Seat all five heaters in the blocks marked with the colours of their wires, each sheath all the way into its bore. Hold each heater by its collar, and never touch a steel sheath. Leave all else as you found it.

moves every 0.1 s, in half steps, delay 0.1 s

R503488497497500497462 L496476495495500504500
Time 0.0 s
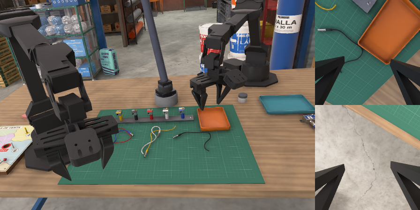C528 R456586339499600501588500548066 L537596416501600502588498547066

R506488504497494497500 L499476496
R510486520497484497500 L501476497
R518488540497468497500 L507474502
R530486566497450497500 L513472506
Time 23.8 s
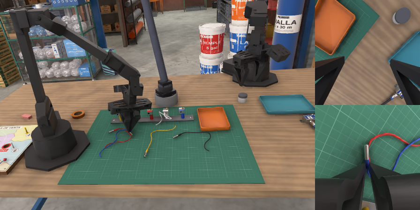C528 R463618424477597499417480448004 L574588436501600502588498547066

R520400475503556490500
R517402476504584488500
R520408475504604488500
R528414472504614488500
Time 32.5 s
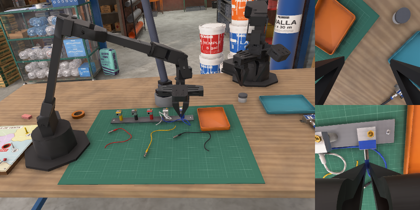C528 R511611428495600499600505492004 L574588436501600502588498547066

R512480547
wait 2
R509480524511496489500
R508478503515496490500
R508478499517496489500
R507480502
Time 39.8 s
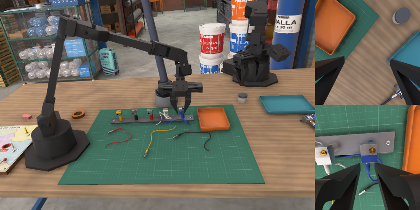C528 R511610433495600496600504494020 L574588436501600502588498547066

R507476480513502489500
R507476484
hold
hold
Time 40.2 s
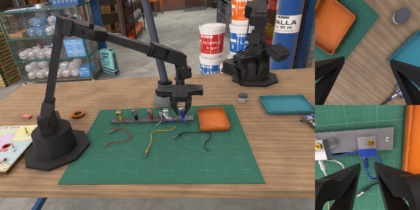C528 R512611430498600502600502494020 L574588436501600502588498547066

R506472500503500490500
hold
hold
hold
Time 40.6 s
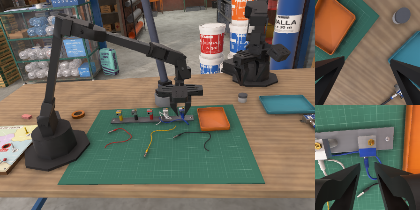C528 R512611430498600503600502494020 L574588436501600502588498547066

hold
R511468506
R516464513503500490500
R515462516
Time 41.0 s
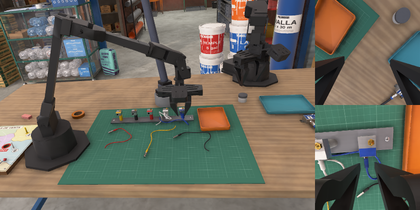C528 R512611430499600503600501494020 L574588436501600502588498547066

hold
hold
hold
hold
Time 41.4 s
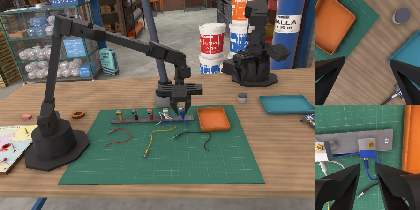C528 R512611431499600503600501494020 L574588436501600502588498547066

R514464509503500490480
hold
hold
hold
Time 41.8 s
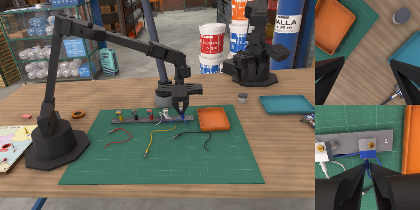C528 R511611431498600503600502494005 L574588436501600502588498547066

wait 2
R512472525503496490500
R510478541505494492500
R508480548
R506482543504494494500
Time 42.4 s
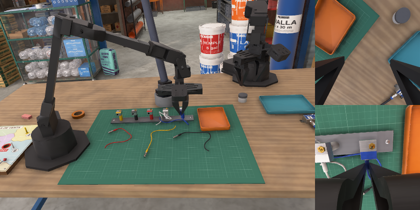C528 R512611432499600503600501495004 L574588436501600502588499547066

R507482529504496494500
R509482518502500495500
R510482513
hold
hold
R510482513502500495516
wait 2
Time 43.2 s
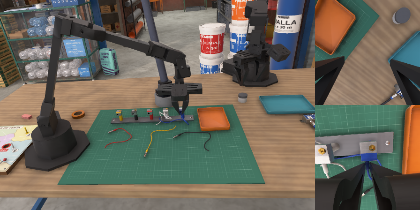C528 R511610432499600503600502494011 L574588436501600502588499547066

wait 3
R515464505503500490500
R514444503
R504432500505500492500
R490426497
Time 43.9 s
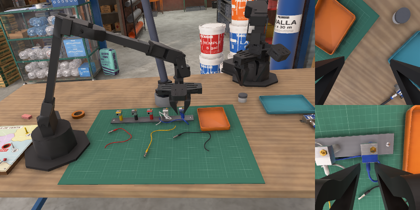C528 R511610433498600503600502494020 L574588436501600502588499547066

R470432494509500490500
R450448492510500492500
R437470492510502494500
R438488494509502495500
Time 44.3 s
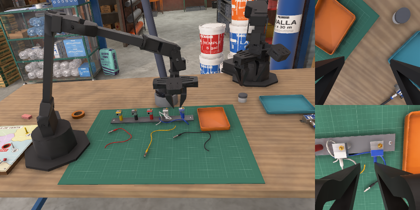C528 R507603433499600506600501495020 L574588436501600502588499547066

R447512501507500495500
R459530505503498497500
R477532507
R490524508
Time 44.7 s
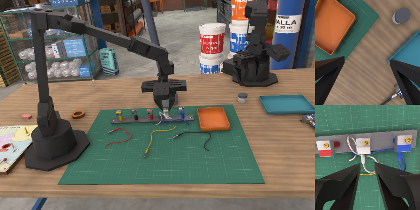C528 R498607432499600509600502494020 L574588436501600502588499547066

R499512509
R500506506
hold
hold
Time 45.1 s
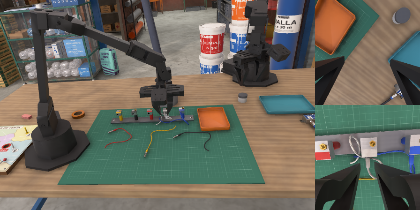C528 R496610432500600509600501494020 L574588436501600502588499547066

R502498506
hold
R502496506502498499480
hold
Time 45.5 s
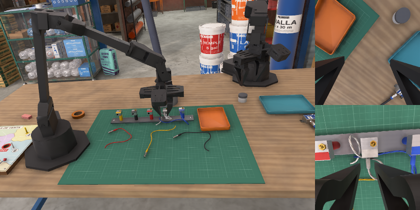C528 R496611432500600509600501494020 L574588436501600502588499547066

hold
hold
hold
hold
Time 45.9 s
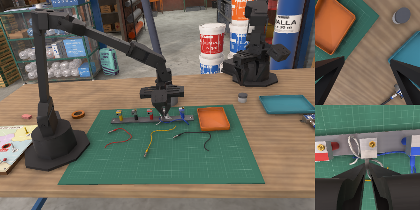C528 R497611432500600510600501494004 L574588436501600502588499547066

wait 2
R505488518501496497500
R510484531503496497500
R509484535
R508486538
R509486524502498495500
R512486515502498495500
hold
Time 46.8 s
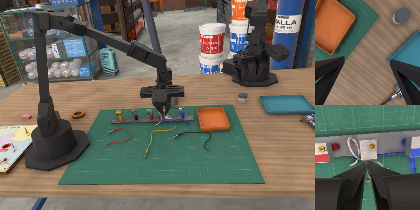C528 R497611433499600509600501494004 L574587436501600502588499547066

R511486513
R511486513502500495500
hold
hold
R511486513502500495516
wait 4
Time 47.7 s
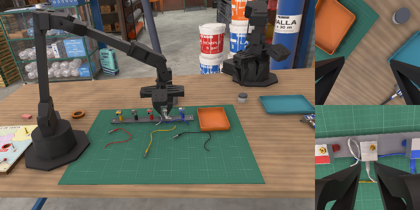C528 R496611433499600510600502494020 L574587436501600502588499547066

hold
R514466499502500493508
R515448488501498491500
R504440481501488491500
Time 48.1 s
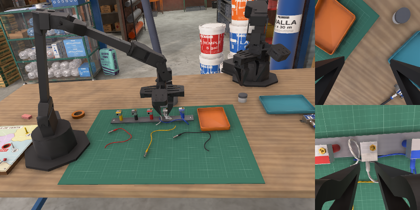C528 R496611433499600510600502494025 L574587436501600502588499547066

R489438476503472490500
R472448477502450489500
R450460481503428486500
R432472486505412485500
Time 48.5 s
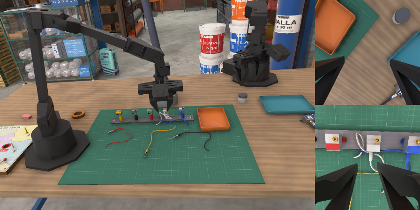C528 R495605431499599510600500508028 L574587436501600502588499547066

R424478491506402483500
R418482493509398484500
R414486495509396484500
R412486495510396487500
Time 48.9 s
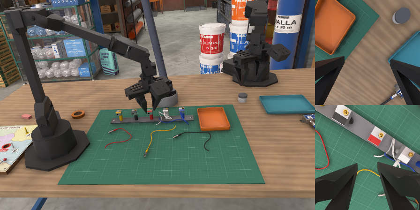C528 R483603429499599512581493558028 L574587436501600502588499547066

R413488497511396489500
R412488500512394491500
R410492501512392493500
R410502501511394496500
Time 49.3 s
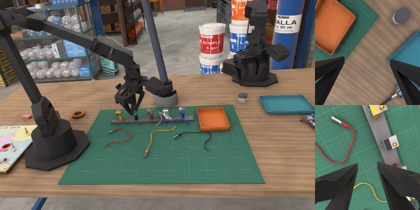C528 R469603429495599516533486593028 L574587436501600502588499547066

R415512501512398498500
R432530503509410501500
R452540504507422502500
R474540504504442500500
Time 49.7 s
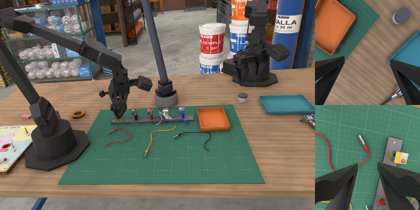C528 R456605428486598517477480595028 L574587436501600502588499547066

R488534502504460500500
R494524502503478501500
R499514503
R501508502500494500500
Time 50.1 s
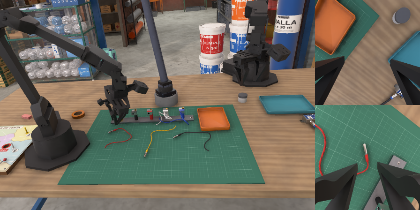C528 R452611429481597515453478586028 L574587436501600502588499547066

hold
hold
hold
R498514507501496497490
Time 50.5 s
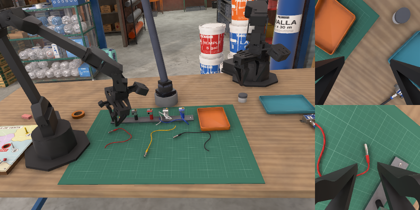C528 R452612428480597514452478585028 L574587436501600502588499547066

R497528510
R495536510501494497500
R495536510
R497528508
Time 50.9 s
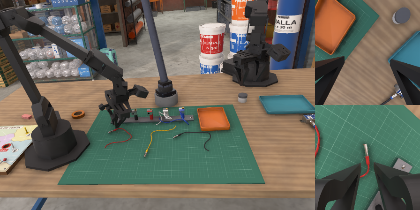C528 R452616429481597514451478584018 L574587436501600502588499547066

R496520506
hold
hold
hold
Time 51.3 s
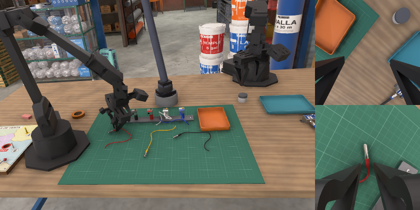C528 R452619430481597514450478584018 L574587436501600502588499547066

R500500504
hold
R500502504
R500502504500498500482
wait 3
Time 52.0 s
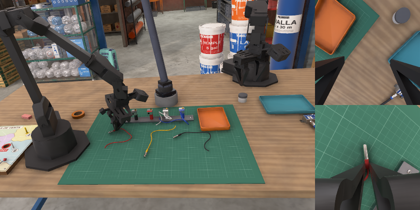C528 R452619429481597514450478584005 L574587436501600502588499547066

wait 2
R508480499501500497500
R515460494502506493500
R517438489499526492500
R523426482496552489500
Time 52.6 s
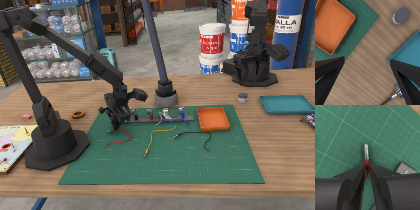C528 R451617429481597514451478584004 L574587436501600502588499547066

R525422477493578492500
R532422472489596494500
R547434471486606497500
R563450474485612499500
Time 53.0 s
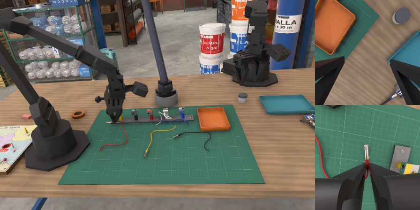C528 R454607426488598515491484598004 L574587436501600502588499547066

R575468477486614501500
R583482481485614506500
R585492482486614508500
R587494481489614511500
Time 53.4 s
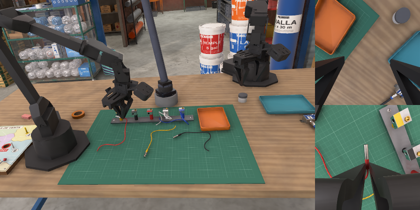C528 R463603422493599512552494585004 L574587436501600502588499547066

R586496484492614512500
R585496486494612513500
R581502492496606512500
R572508504498596511500
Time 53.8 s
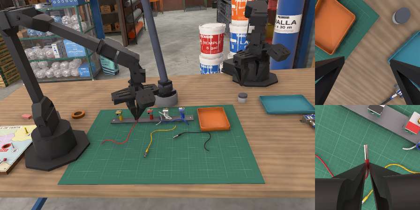C528 R474604420491599511593504537004 L574587436501600502588499547066

R554516522499574509500
R538518537502552506500
R526514546503530501500
R520504546
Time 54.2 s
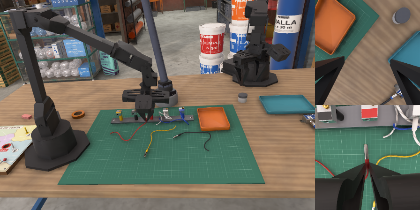C528 R481608423489598514599512497004 L574587436501600502588499547066

R516496537
R515490527
hold
hold
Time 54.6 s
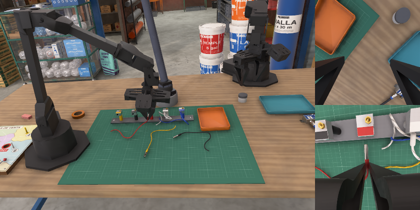C528 R482610427489598514599512494004 L574587436501600502588499547066

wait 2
R513490510
R512492515
R510492515
R510492515
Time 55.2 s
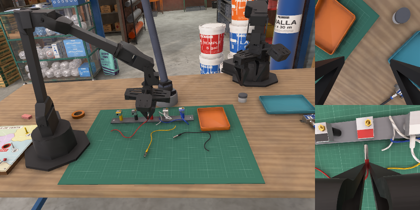C528 R482610428489598514599512494004 L574587436501600502588499547066

hold
R510490509501500497500
hold
R511490506
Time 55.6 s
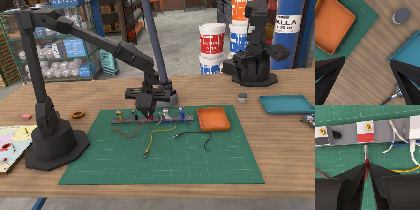C528 R482610429489598514599512494004 L574587436501600502588499547066

hold
R511490506
R510492509501500497500
hold
hold
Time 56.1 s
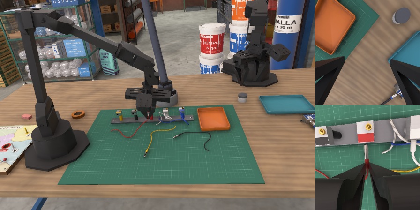C528 R482610429488598514599513494004 L574587436501600502588499547066

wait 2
R505488509
R500488511
R504488516
R509488518502498495500
R512488519
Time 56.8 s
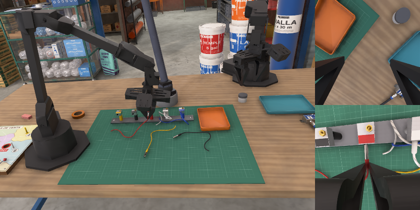C528 R481610430488598514599513494004 L574587436501600502588499547066

R512486521
hold
hold
R512488521
hold
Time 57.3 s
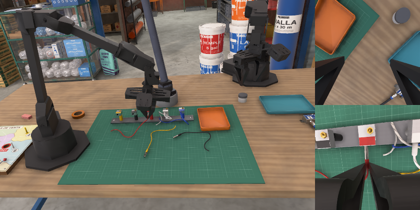C528 R481610431488598514599513494004 L574587436501600502588499547066

hold
hold
R511488517
R511488524
R512488530
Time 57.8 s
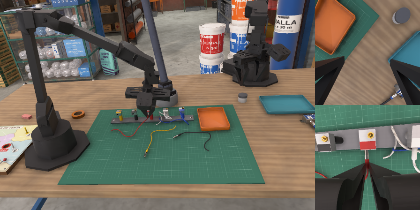C528 R481610432488598515599513494004 L574587436501600502588499547066

R512488532502498495500
R512488532
R512488532
R512486530
